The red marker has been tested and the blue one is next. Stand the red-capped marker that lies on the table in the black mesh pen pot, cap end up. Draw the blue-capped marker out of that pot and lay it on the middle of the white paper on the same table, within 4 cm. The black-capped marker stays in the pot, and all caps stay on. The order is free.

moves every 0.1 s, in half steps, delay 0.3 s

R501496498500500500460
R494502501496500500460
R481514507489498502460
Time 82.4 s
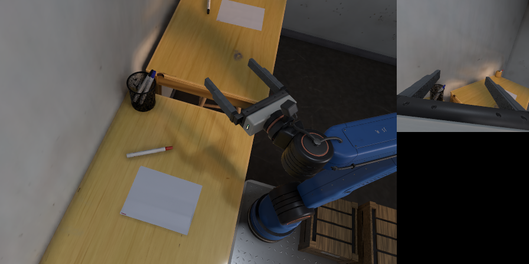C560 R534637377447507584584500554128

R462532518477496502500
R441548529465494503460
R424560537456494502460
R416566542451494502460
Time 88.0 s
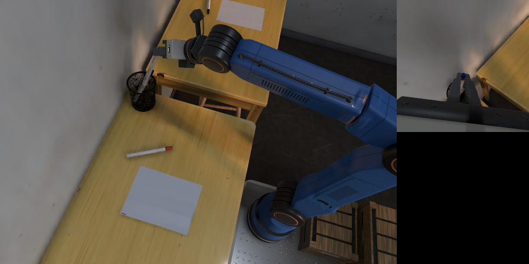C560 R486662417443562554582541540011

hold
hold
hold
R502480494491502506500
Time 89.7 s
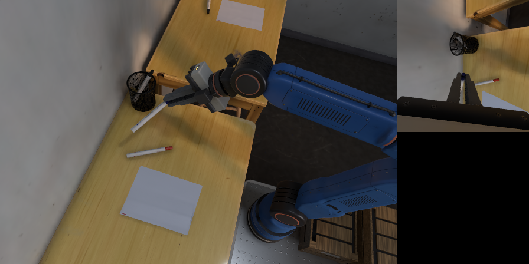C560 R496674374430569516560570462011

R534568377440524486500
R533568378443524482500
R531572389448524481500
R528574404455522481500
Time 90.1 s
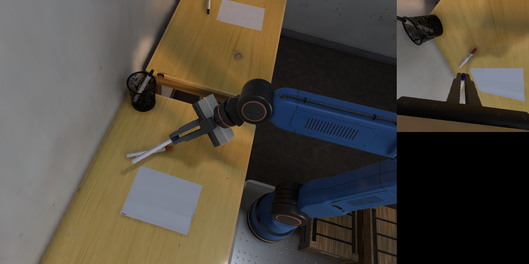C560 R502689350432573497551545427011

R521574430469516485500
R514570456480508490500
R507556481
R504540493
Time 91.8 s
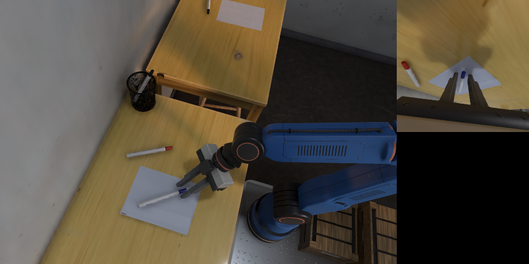C560 R509718323441578477536500407028

R511416531501502498500
R502422570502506497500
R489444607504510493500
R476466634504512490500
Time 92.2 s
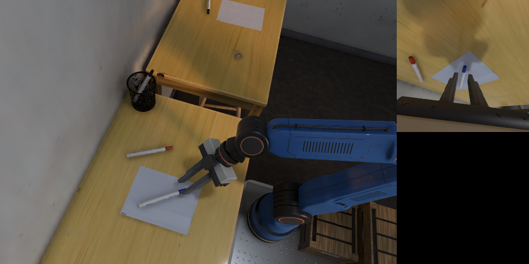C560 R510709325441578477536500407033

R473482639504514490500
R469510618503512492500
R470532588503510495500
R478540550
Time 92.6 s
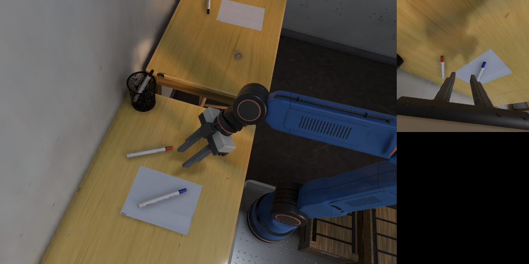C560 R508699347444581482530500405042

R488530519
R496516502503502499500
R498504499
hold
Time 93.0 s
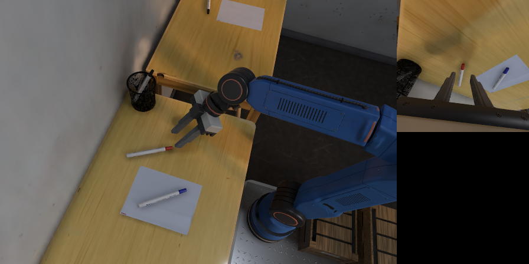C560 R502705362446583485525499403042

hold
R498504496
R493512496
R485524493
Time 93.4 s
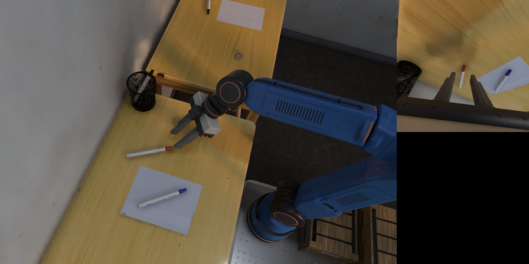C560 R502706362446583486525500403042

R479532492
R479538492
R481534493
R484526495
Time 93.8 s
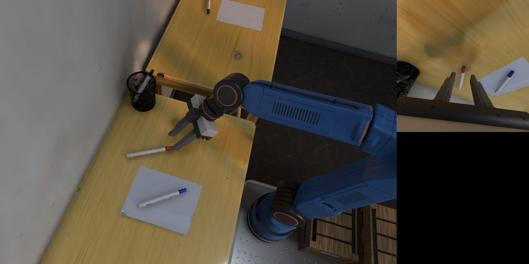C560 R500710362446583486525500403042

R489520495
R495512497
R497506498
hold
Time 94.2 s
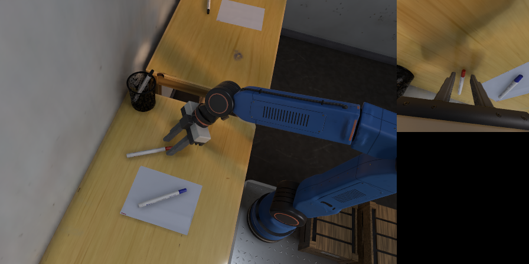C560 R496717361446583486525500403042

hold
R501496498500500500460
R501496498500500500460
R501496498500500500460
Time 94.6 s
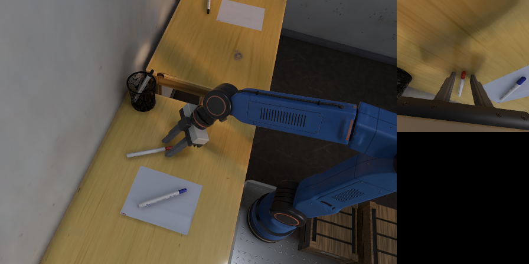C560 R495719360446583486525500403042

hold
R501496498500500500473
hold
hold
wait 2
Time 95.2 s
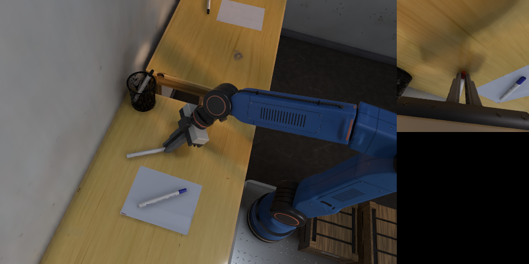C560 R495719360446583486525500403012

hold
R501492498
R500482500
R497462505
R492442512
R490432515
R490434515
R492450512
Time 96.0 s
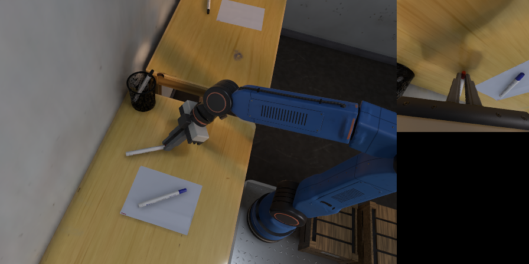C560 R494714361446583486525500403012

R495466508
hold
R500492500
hold
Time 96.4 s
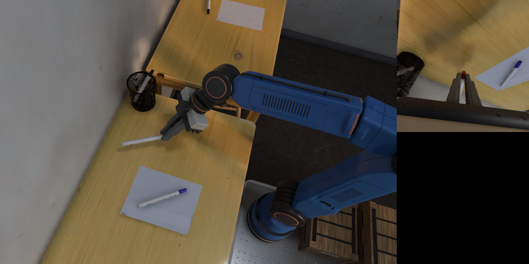C560 R493703364446583486525500403012

hold
R499488502510492504500
R497478505519482507500
R494458510536468511500
R491444513551456513500
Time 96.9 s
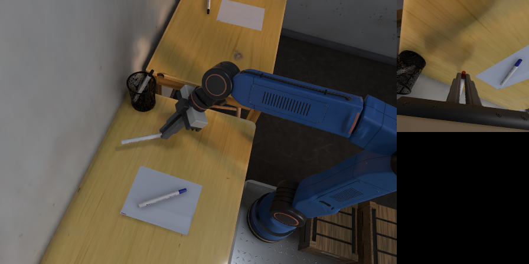C560 R492702365446583486525500403012

R489434517562448514500
R488432519566446512500
R488432519568446505500
R488432519570446502500
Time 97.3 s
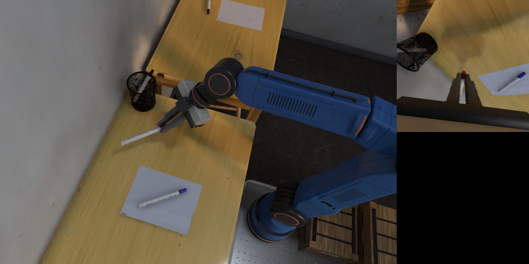C560 R491694367442581495547528416012

R488432519570448498500
R490430520571448493500
R490432520572450487500
R490432520572450484500
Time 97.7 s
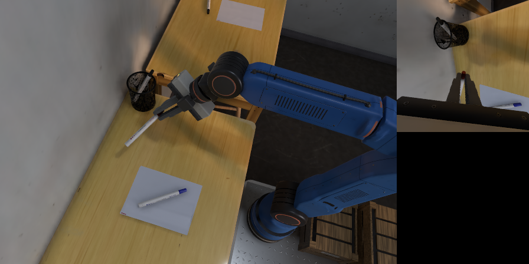C560 R488681371439578511570560461012

R491432518571452479500
R493432519569454473500
R493434519568456468500
R493434519566456464500
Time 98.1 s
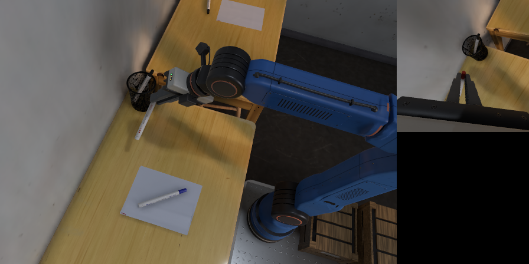C560 R486668376440575528580557519012

R494438517560460462500
R495444516554464463500
R498458511540474471500
R498472506525484480500
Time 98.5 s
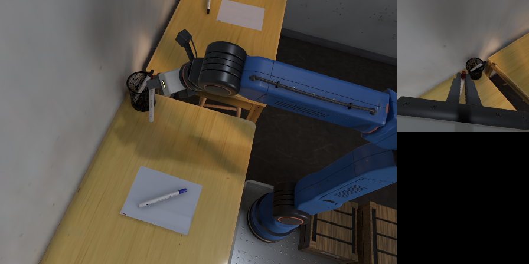C560 R484655380446572544576519562012

R501484503511492490500
hold
hold
hold
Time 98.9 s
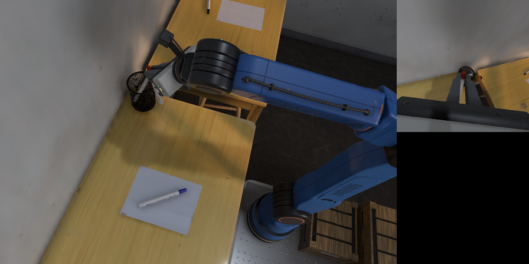C560 R484648382451570553565489575012

R493496507
R482498521
R465500544
R452500560503500499500
R442500572
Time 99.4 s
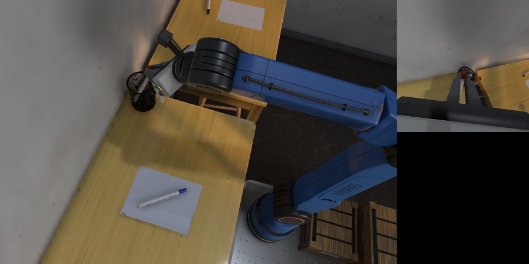C560 R483648382451569553565488575012

R439504573503502499500
R446520565
R458540551503500499500
R477556528
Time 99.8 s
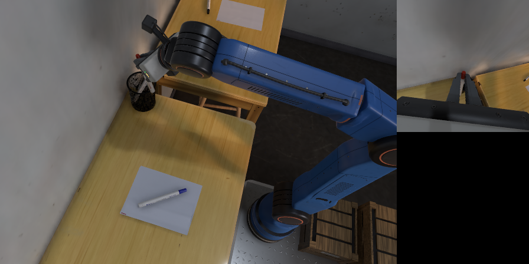C560 R474649394452570553564487575012

R491570511
R501574498
R504574498
R502574497
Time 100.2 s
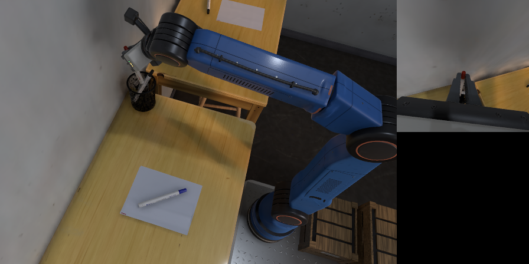C560 R465656405453570554565486575012

R502572497
R502564497
R502550497
R501538498
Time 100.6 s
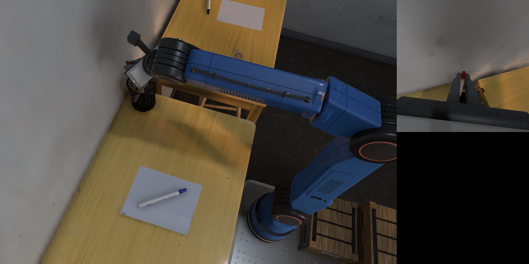C560 R465672405452569554565486575012

R501528498
R504516498
R504508498498500499516
hold
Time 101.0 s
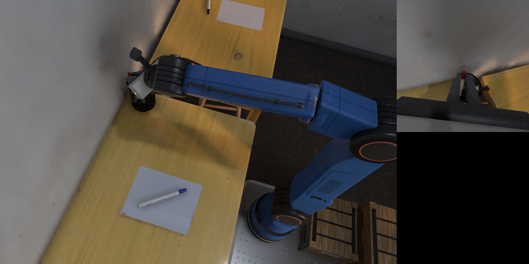C560 R465684405452569554565486575012

hold
R501496498
hold
hold
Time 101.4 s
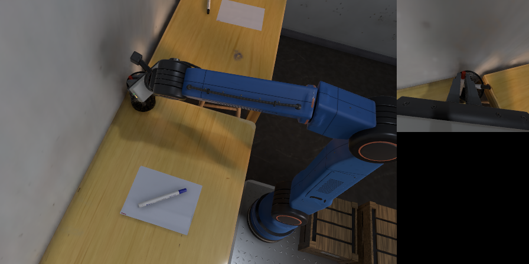C560 R465687405453570553564486575012

hold
hold
R504488493
R510478488502500501540
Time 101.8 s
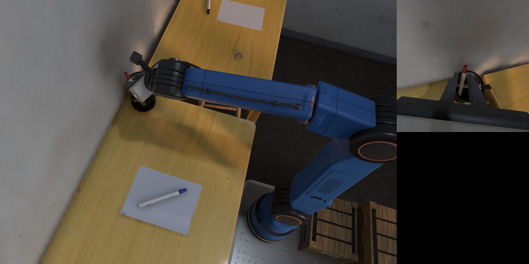C560 R465687405453570553564486575028

R521456475502500501540
R530438464500500500540
R541414455500500500540
R543404451500500500540
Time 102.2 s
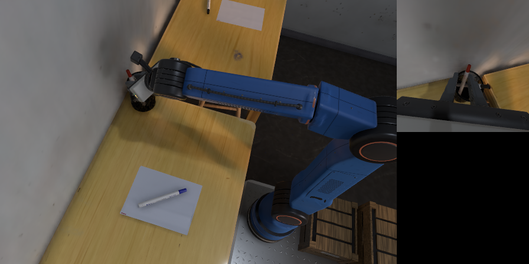C560 R466685404453570554565486575028

R543400451500500500540
R540410457500500500540
R532430466500500500540
R520452477500500500540
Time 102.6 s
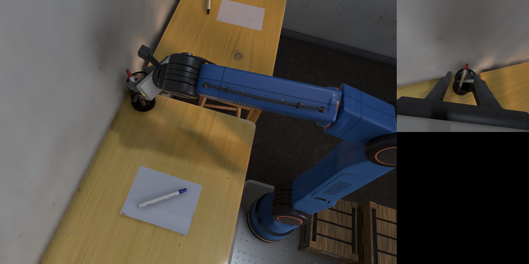C560 R473671396452570554565486575068

R508478488498500499520
R503488495
R501496498500500500500
hold
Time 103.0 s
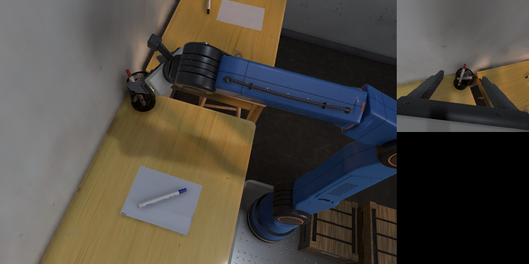C560 R479657389452570554565486575108

hold
hold
hold
hold
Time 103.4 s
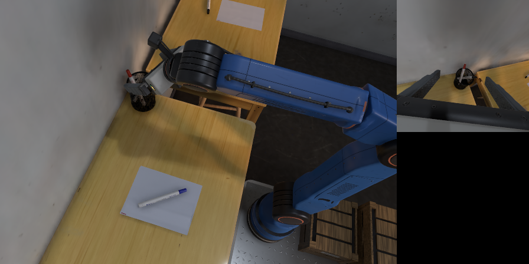C560 R479656389453570553564486575128

hold
hold
hold
hold
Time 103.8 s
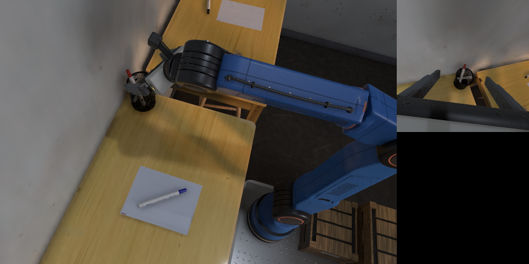C560 R479656389452570553564486575128

hold
hold
hold
hold
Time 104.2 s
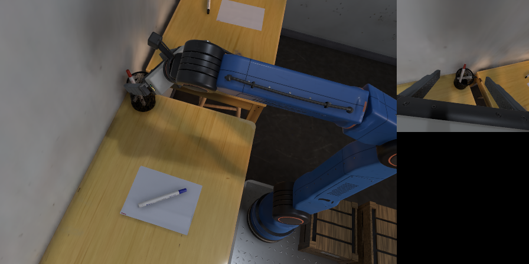C560 R479656389452570553564486575128

done
